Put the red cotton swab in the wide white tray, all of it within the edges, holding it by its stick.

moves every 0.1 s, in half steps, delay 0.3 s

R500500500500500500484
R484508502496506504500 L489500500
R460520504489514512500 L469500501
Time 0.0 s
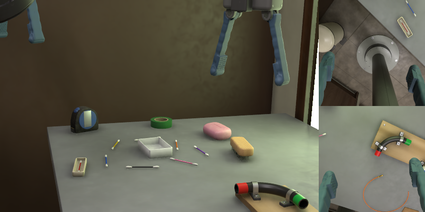C514 R541542481500600500574500432124e464443486 L424530523500600500574500433124e343465545

R427534508481522520500 L441500502
R399544514474530528500e470548538 L418500502
R379550520471534533500e470550535 L417500501
R369550525471534536500e474546530 L431500501
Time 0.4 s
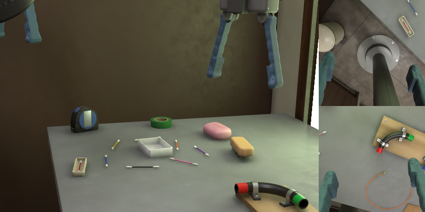C514 R537544481496600497571500429111e463445488 L421530523500600500574500433124e341465545

R368548529476534537500 L455500501
R369546533478532537500
R370544539481532537500e486538520 L492500500
R371544543484532537500e489536517
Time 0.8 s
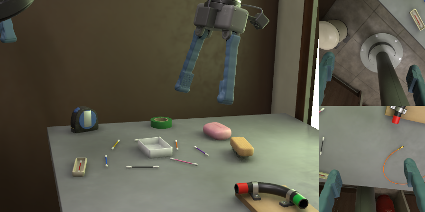C514 R517552484476596484556500417108e458453494 L408530524501600500574500433124e328466546

R373544547485530536500e493534516
R374546552487530537500e496538516
R377548554490530537500e499542516
R380552557491530536500e500548517
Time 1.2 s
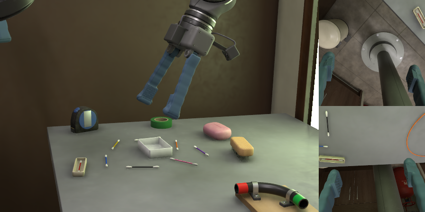C514 R495560491454587480540500408108e454460497 L406530524500600500574500433124e326466546

R384556561494528536500e500554517
R389562563495528534500e503562517
R401570558497526533500e506570517
R417576550498522528500e507574515
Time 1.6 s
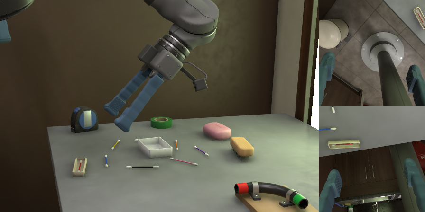C514 R475568500435574484524499403108e453467500 L406530524500600500574500433124e326466546

R439574538501518520500e509570511
R461566527500512511500
R481548515
R493526507501504501500
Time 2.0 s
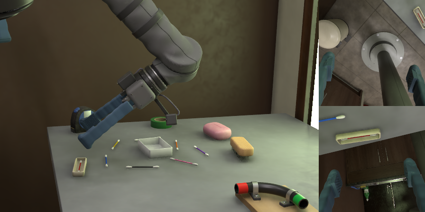C514 R458580509421560491510499401108e453478503 L406530524500600500574500433124e326466546

hold
hold
hold
R500504500
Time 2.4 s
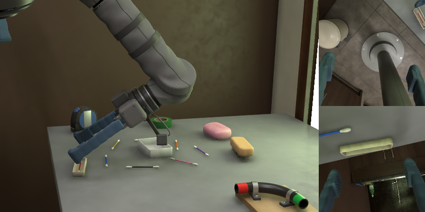C514 R455587512418557495506500400108e454487504 L406530524500600500574500433124e326466546

R501508501
R501512501
R501514501
R501514501
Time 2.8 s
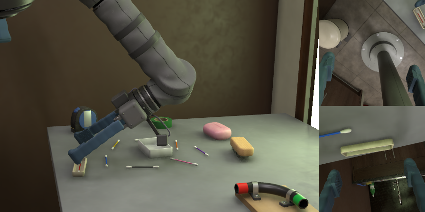C514 R455588512418557495506500400108e454487504 L406530524500600500574500433124e326466546

R501516501
R501514501
R501516501
R501514501
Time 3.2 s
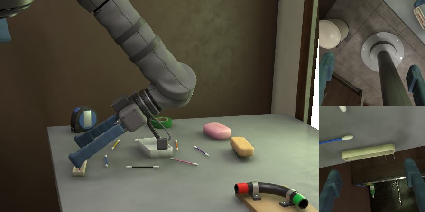C514 R455590512418557495506500400108e455489504 L406530524500600500574500433124e326466546

R501516501
R500514500
R500514500
R500512500
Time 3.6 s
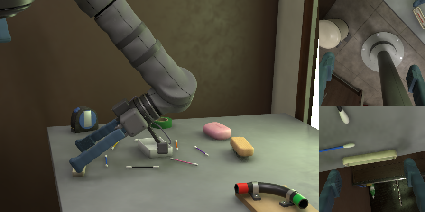C514 R455592512418557495506500400108e455491504 L406530524500600500574500433124e326466546

R500510500
R500508500
R500506500
R500506500
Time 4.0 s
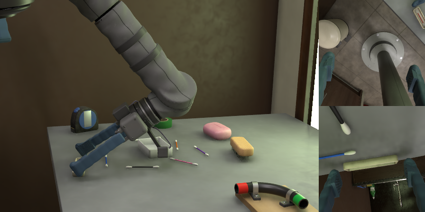C514 R455595512418557495506500400108e455493505 L406530524500600500574500433124e326466546

R500506500
R500506500
R500506500
R500506500
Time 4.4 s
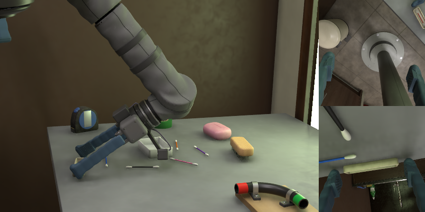C514 R455596512418557495506500400108e456495505 L406530524500600500574500433124e326466546

R500506500
R500500500
hold
hold
hold
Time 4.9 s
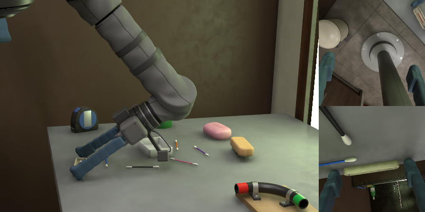C514 R455597512418557495506500400108e456495505 L406530524500600500574500433124e326466546

hold
hold
R500500500500500500490
R500500500500498500476
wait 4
R500498500
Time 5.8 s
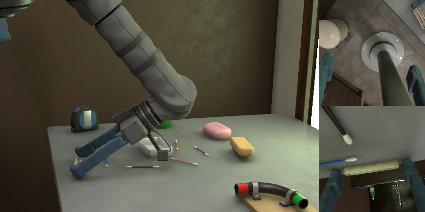C514 R455596512418557495506500400093e456495505 L406530524500600500574500433124e326466546

R508480494500494497494
R522456488501486493500
R549440477504470482500
R576438470506456470500
R597448468509446464500e479442496
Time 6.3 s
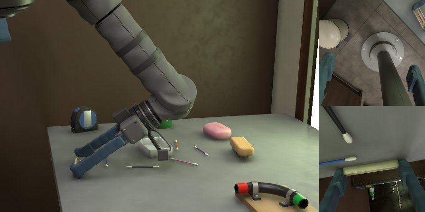C514 R456596512419558494507500400089e455495505 L406530524500600500574500433124e326466546

R608460473510444463500e482452496
R616470483515442464500e487466496
R616478494517442464500e483476498
R615484507522440465500e483482498
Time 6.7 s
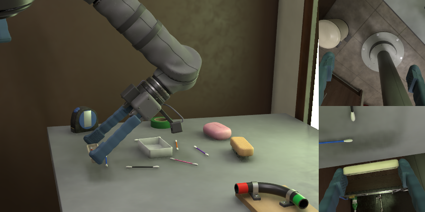C514 R466586508430569480528501404089e452485504 L406530524500600500574500433124e326466546

R612488518525442465500e483484498
R608492531527442468500e486486498
R603494542530442471500e489486497
R592498554533442474500e490486499
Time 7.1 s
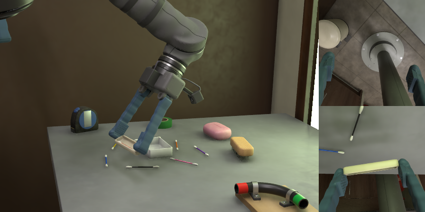C514 R485582506455583469558501419089e450480504 L406530524500600500574500433124e326466546

R581500563536442476500e491486497
R567502572536442479500e493482496
R554504576539442482500
R538506582541442486500
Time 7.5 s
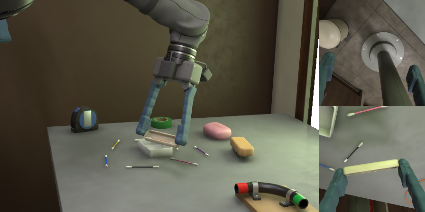C514 R503581512480594472582501443089e449478503 L406530524500600500574500433124e326466546

R522508584541442489500
R502510585542444493500
R487512584542444496500e519464488
R468516577544444500500
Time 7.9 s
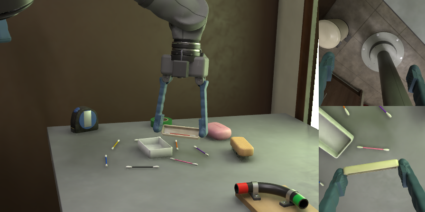C514 R513581524496599489596501474089e449475503 L406530524500600500574500433124e326466546

R451518572543442504500
R438522560540446507500e527482492
R432524549536450509500e510504501
R437522534529460508500e497518506
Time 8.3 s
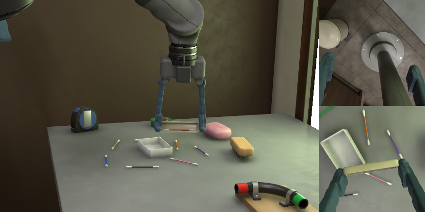C514 R512583538499599513600500507089e451470501 L406530524500600500574500433124e326466546

R448522523521468509500e496522507
R466516512513480507500
R483508506507490504500
hold
